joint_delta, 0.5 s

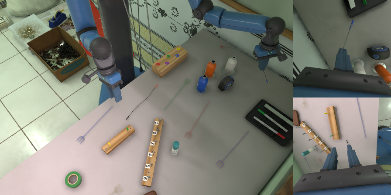R joints 3 -4 130 0 -107 -108, 440 -235 171, 32 -2 -95, -91 -27 -31, 30. L joints 23 28 80 -2 -99 138, 582 437 127, 13 9 -99, -32 -94 -13, 0. Torso joints 725. Base. Camera 981 -364 995, -48 24 -84, 47 88 -1

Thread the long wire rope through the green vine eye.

L463478766436420518501 B500500500
